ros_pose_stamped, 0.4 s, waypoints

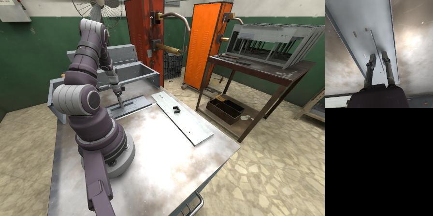R 117 248 824, 0 0 -100, -2 100 0, 17. Camera 47 -269 1196, 42 64 -64, 83 -55 0
pose: {position: {x: 0.1170, y: 0.2485, z: 0.8243}, orientation: {x: 0.008, y: -1.000, z: 0.002, w: 0.000}}
gripper: {position: 0.0167}

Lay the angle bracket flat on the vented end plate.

pose: {position: {x: 0.1162, y: 0.2361, z: 0.8727}, orientation: {x: 0.008, y: -1.000, z: 0.002, w: 0.000}}
gripper: {position: 0.0597}
